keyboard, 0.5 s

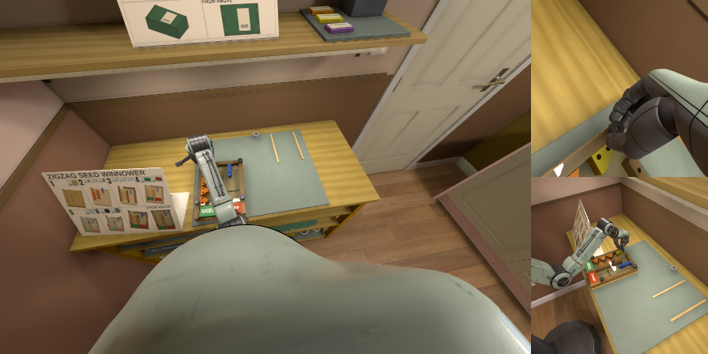R -330 702 546, -1 100 2, -57 -2 82, 17, tips 20 37 149, 31 73 150, 8 74 150, -13 52 67. Base. Head -20 57. Camera 781, 0 84 55, 100 0 0

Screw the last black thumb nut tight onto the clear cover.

> d18 r3 w18 k1 q8 z4 thumb -1 -13 2 index 1 6 1 middle 0 7 1
